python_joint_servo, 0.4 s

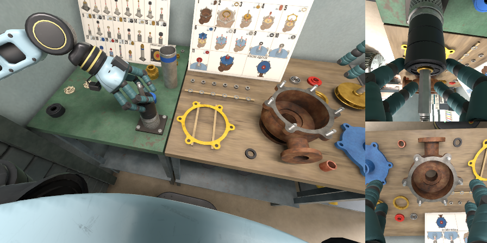R joints 137 61 -102 99 -62 115 132, 402 -299 1120, 0 0 -100, 0 100 0, 112, tips 19 -66 131, 19 66 131, -19 66 131, -19 -66 131. L joints 72 85 -62 131 119 -66 -128, 376 173 971, 11 -63 -77, 98 17 0, 49, tips 18 31 131, 19 -33 131, -19 -19 129, -19 19 129. Torso joints 604. Base. Camera 120 14 1290, 52 11 -85, 21 -98 0
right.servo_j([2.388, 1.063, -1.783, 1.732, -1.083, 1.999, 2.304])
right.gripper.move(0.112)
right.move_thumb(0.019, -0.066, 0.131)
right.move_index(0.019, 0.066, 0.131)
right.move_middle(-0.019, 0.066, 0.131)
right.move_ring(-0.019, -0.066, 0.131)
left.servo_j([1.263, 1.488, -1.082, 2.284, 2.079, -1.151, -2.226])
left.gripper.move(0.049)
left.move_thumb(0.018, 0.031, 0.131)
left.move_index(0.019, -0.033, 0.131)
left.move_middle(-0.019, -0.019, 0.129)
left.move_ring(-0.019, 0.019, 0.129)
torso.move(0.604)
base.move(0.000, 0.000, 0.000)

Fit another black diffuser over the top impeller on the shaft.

left.servo_j([1.285, 1.477, -1.060, 2.275, 2.096, -1.183, -2.204])
left.gripper.move(0.058)
left.move_thumb(0.018, 0.037, 0.131)
left.move_index(0.019, -0.039, 0.131)
left.move_middle(-0.019, -0.025, 0.129)
left.move_ring(-0.019, 0.026, 0.129)
